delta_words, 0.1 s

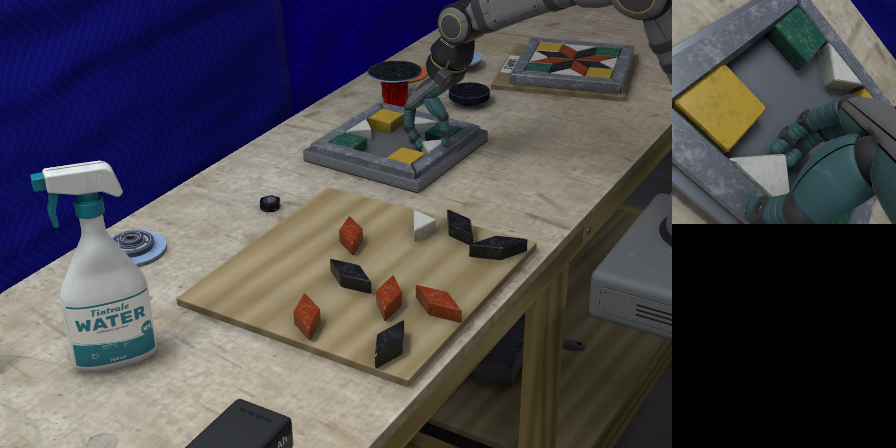R 128 766 1635, 23 96 -16, -78 28 56, 35, tips 13 16 105, 20 64 105, 6 63 105. Base. Camera 802, -2 49 87, 100 4 0

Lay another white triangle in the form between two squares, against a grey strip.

R left 3 up 6 away 2 tipaway 0 open 3t500498500i500501500m500502500 B500500500
